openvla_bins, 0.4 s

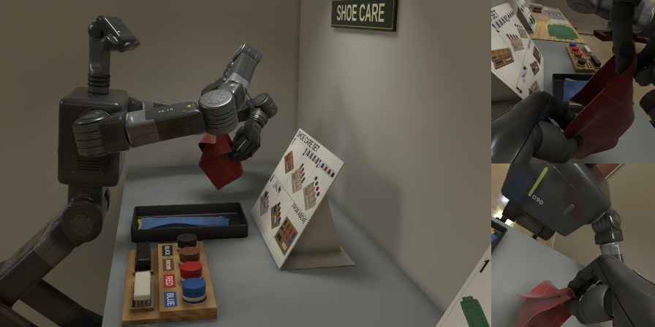R -101 -147 1811, 0 91 42, -98 -8 16, 0, tips 15 39 124, 21 54 126, 4 55 126, -12 49 122, -28 50 109. L -53 -36 1865, -69 72 4, -24 -29 93, 5, tips 15 -38 124, 21 -58 125, 4 -57 125, -13 -53 122, -28 -54 109. Base. Camera 602, 0 -97 -25

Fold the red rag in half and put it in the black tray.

128 128 128 128 128 128 0 128 128 128 128 128 128 128 128 128 128 128 128 128 128 128 128 128 128 128 128 128 0 130 115 123 127 134 126 128 132 126 128 128 128 128 128 128 128 128 128
